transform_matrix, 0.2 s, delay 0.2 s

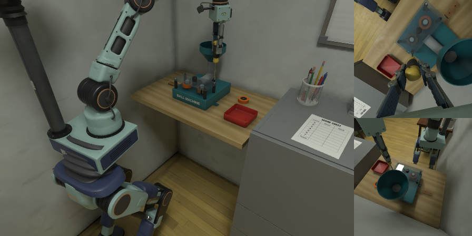R 543 -246 1089, 0 -1 -100, 71 70 -1, 32. Base. Camera -452 -622 1425, 70 43 -57, 50 -86 -2
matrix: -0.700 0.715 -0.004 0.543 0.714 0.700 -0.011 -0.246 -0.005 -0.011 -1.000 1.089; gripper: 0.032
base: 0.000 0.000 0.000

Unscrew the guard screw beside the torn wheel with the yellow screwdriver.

matrix: -0.988 -0.155 -0.002 0.542 -0.155 0.988 -0.003 -0.243 0.002 -0.003 -1.000 1.085; gripper: 0.023
